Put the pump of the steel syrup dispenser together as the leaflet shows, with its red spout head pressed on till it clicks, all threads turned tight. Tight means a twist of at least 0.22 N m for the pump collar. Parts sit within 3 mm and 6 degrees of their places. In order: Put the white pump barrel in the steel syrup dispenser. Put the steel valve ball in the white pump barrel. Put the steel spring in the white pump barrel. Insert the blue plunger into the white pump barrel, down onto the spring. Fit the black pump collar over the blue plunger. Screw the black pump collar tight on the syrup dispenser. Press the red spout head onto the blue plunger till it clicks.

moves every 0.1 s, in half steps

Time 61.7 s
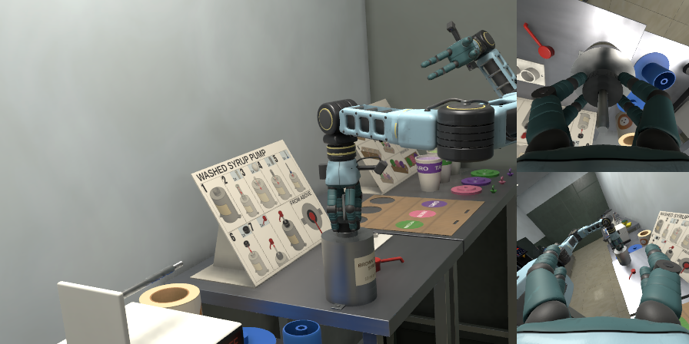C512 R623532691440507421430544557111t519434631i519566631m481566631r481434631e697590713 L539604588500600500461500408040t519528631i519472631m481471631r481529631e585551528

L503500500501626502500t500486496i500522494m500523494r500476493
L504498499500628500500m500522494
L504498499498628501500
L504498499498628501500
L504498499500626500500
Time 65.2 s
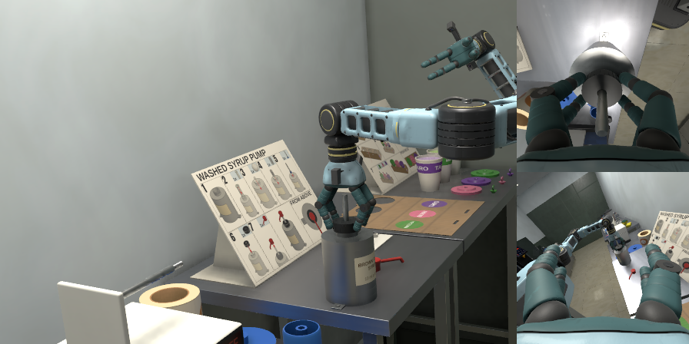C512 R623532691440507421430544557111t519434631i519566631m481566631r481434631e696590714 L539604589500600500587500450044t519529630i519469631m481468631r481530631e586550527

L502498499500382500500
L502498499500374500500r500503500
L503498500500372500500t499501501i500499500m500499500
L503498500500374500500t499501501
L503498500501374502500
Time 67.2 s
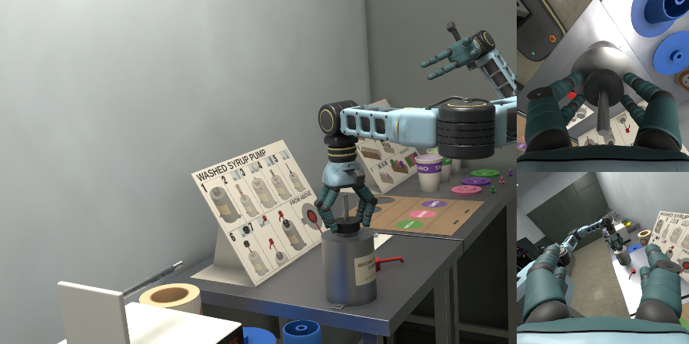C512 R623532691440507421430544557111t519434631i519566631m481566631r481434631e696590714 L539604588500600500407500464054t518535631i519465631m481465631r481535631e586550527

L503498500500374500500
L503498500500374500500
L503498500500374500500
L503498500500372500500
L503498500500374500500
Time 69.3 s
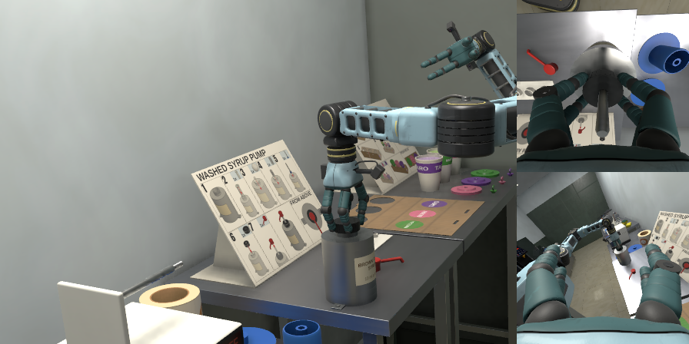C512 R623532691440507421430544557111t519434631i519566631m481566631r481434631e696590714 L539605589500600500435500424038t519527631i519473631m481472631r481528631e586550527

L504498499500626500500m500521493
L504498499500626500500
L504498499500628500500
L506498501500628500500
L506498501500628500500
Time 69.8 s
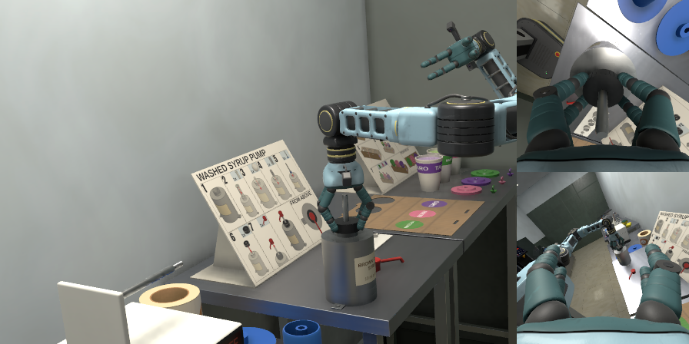C512 R623532691440507421430544557111t519434631i519566631m481566631r481434631e696590714 L539605588500600500400500503038t519527631i519473631m481473631r481528631e586549527

L506498501501626502500
L506498501501626502500
L506498501500628500500
L506498501500628500500
L506498501500628500500
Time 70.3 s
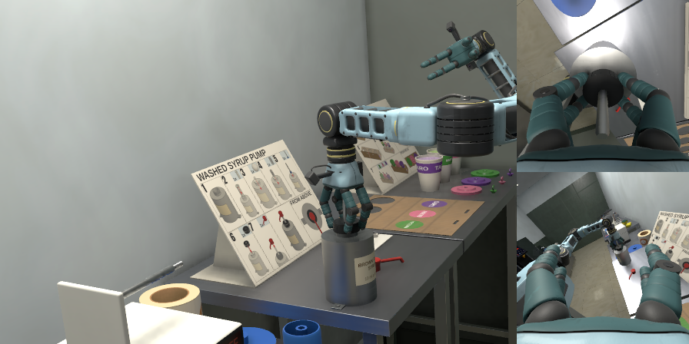C512 R623532691440507421430544557111t519434631i519566631m481566631r481434631e696590714 L539605588500600500457500590038t519527631i519473631m481473631r481528631e586549528

L506498501500626500500
L506498501500626500500
L506498501500626500500
L506498501500628500500e499506498
L507498500500628500500
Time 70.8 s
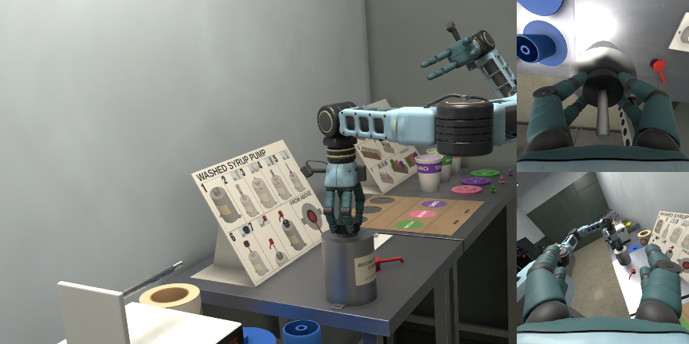C512 R623532691440507421430544557111t519434631i519566631m481566631r481434631e696590714 L539605589500600500551500586038t519527631i519473631m481473631r481528631e585549528

L506498498500628500500
L506498498500628500500
L506498498500626500500
L504498499500626500500
L504498499500626500500
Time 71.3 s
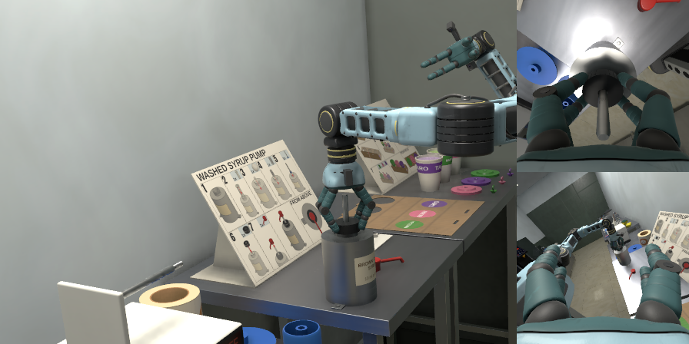C512 R623532691440507421430544557111t519434631i519566631m481566631r481434631e696590714 L539605589500600500600500504037t519526630i519473631m481472631r481527631e586549527

L504498499500628500500
L504498499500620500500
L504498499500584500500
hold
hold
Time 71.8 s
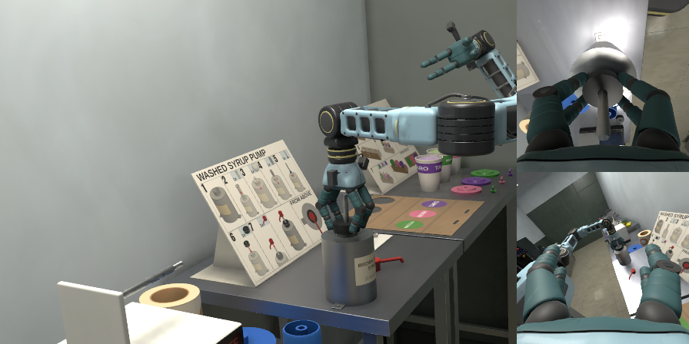C512 R623532691440507421430544557111t519434631i519566631m481566631r481434631e696590714 L539605589500600500575500434037t519526630i519473631m481472631r481527631e586549527

hold
hold
L504498499500494500500t500494499i500510498m500511498r500489498
L504498499500488500500t500499500i500499500m500499500r500501500
L504498499500480500500t500502500i500498500m500498500r500502500
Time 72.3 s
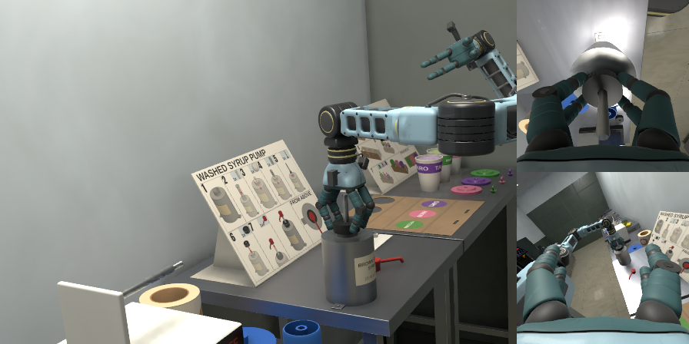C512 R623532691440507421430544557111t519434631i519566631m481566631r481434631e696590714 L539605589500600500577500436040t519527631i519471631m481470631r481528631e586549527

L504498499500470500500t500504500i500496500m500497500r500504500
L503498500500438500500t500507500i500494500m500495500r500507500
L502498499500406500500t500507500i500494500m500495500r500506500
L502498499500384500500t500504500i500496500m500497500r500504500
L503498500500378500500
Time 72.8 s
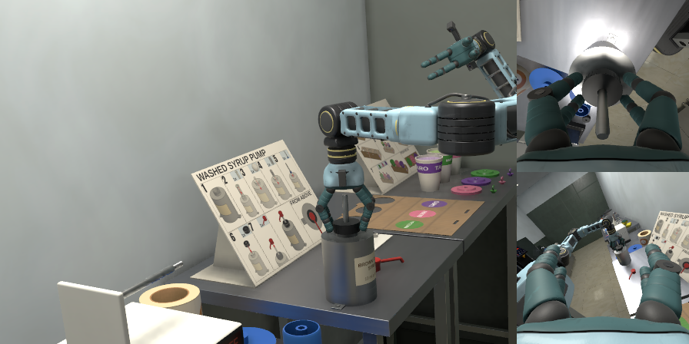C512 R623532691440507421430544557111t519434631i519566631m481566631r481434631e696590714 L539605588500600500600500493054t519535631i519465631m481465631r481535631e586549527

L503498500500376500500
L503498500500374500500
L503498500500374500500
L503498500500376500500
L504498499500376500500
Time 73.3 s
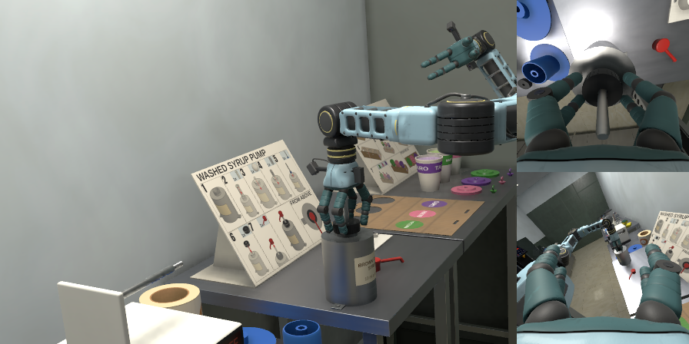C512 R623532691440507421430544557111t519434631i519566631m481566631r481434631e696590714 L539605589500600500562500578054t519535631i519465631m481465631r481535631e586549528

L504498499500376500500
L504498499498374501500
L503498500498374501500
L503498500498376501500
L503498500501376502500
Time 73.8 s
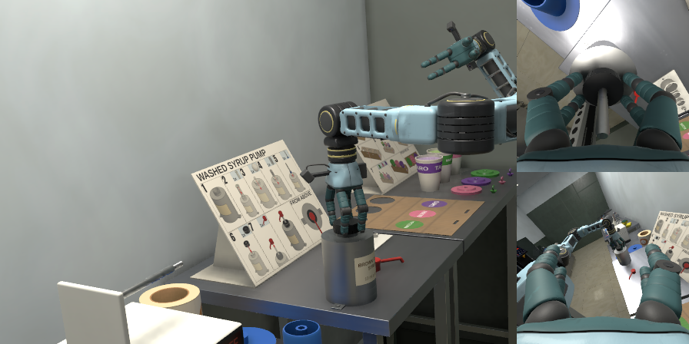C512 R623532691440507421430544557111t519434631i519566631m481566631r481434631e696590714 L539605589500600500479500598054t519535631i519465631m481465631r481535631e586548528

L502498499501376502500
L502498499500374500500
L503498500500374500500
L503500500500382500500
L503500500500420500500
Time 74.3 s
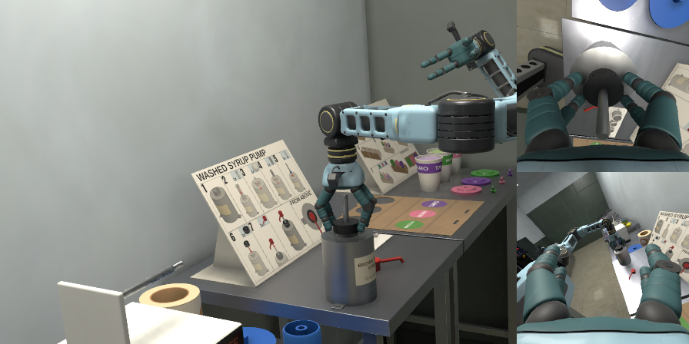C512 R623532691440507421430544557111t519434631i519566631m481566631r481434631e696590714 L539605589500600500407500538054t519535631i519465631m481465631r481535631e586548527

L504498499500460500500
hold
hold
hold
L503498500500506500500t500495500i500505500m500505500r500495500
L503498500500512500500
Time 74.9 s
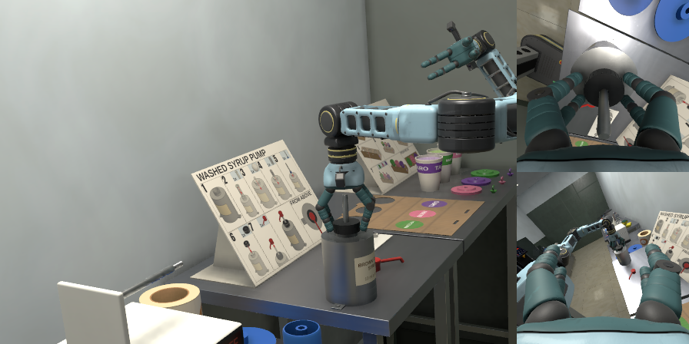C512 R623532691440507421430544557111t519434631i519566631m481566631r481434631e696590714 L539605589500600500402500522052t519534631i519465631m481465631r481534631e586548527

L503498500500520500500m500505500r500495500e497510500
L502500499500530500500t500496500i500505500m500505500r500495500
L503498500500560500500t500501500i500505500m500505500
L503498500500590500500t499496500i500507499m500507499r500492499
L504498502500610500500t499490498i500515497m500515496r500483496
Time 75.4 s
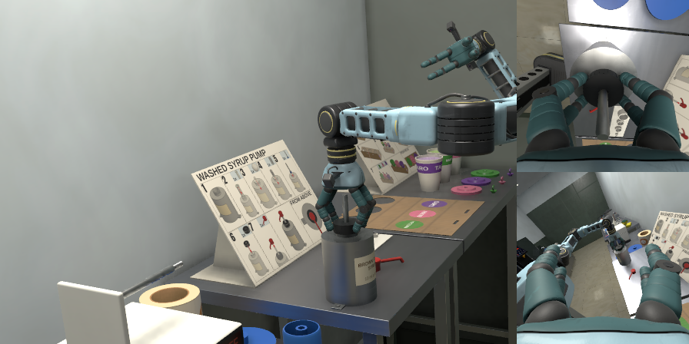C512 R623532691440507421430544557111t519434631i519566631m481566631r481434631e696590714 L539605588500600500412500547043t519530631i519471631m481471631r481530631e586549528

L503498500500616500500t500484496i500521494m500522493r500476493
L506498501500618500500
L506498501501620502500
L504498499501620502500t499487497
L504498499500620500500
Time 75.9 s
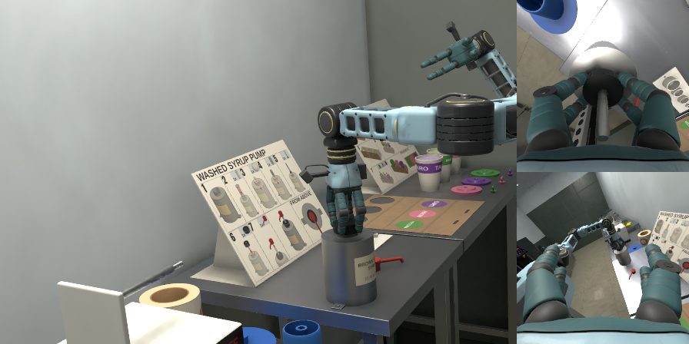C512 R623532691440507421430544557111t519434631i519566631m481566631r481434631e696590714 L539605589500600500493500600038t519527630i519473631m481473631r481528631e586549527

L504498499500618500500
L504498499500618500500
L504498499500620500500
L504498499500618500500
L504496499500608500500
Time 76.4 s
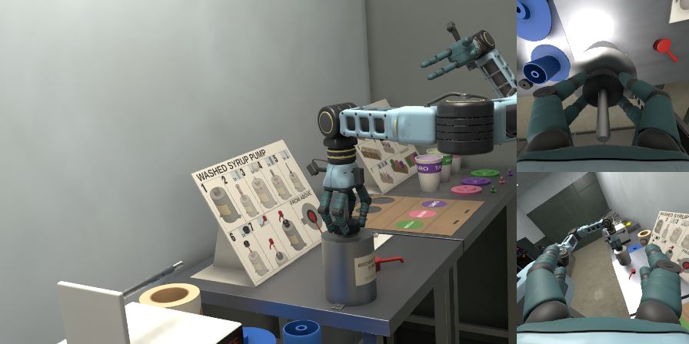C512 R623532691440507421430544557111t519434631i519566631m481566631r481434631e696590714 L539605589500600500569500572038t519527630i519473631m481473631r481528631e586549528

L504496499500596500500
L504496499500580500500
L504498499500564500500
L504496499500540500500
L504496499500520500500
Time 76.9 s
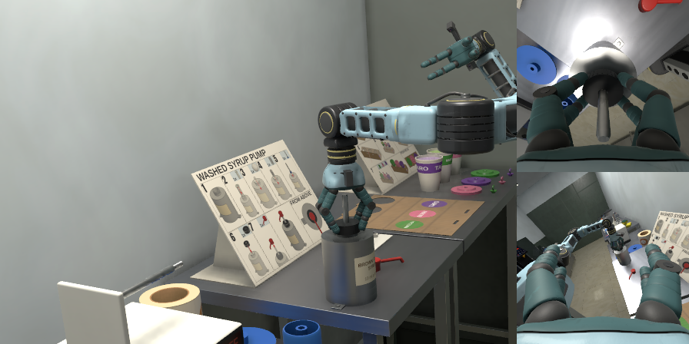C512 R623532691440507421430544557111t519434631i519566631m481566631r481434631e696590714 L539605589500600500599500513038t519526630i519472631m481473631r481528631e586548528

Lt499488497i500521493
hold
hold
L504486499t499494498i500511497m500511497r500489497
L504474499t499500500i500499500m500499500r500499500
L504454499501500502500t500502500i500498500m500498500r500502500
